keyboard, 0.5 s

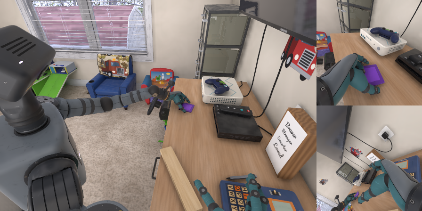R 140 343 182, -4 0 100, 100 -7 4, 96, tips 15 -12 123, 21 106 124, 4 106 125, -13 107 122, -28 104 102. L 150 537 737, 66 69 -29, -42 1 -91, 58, tips 18 3 124, 15 -97 126, 6 -44 74, -10 -40 66, -21 -39 59. Camera 548, -1 58 81, 100 2 0

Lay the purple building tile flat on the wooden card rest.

L> d1 r6 s1 x1 thumb -2 -1 0
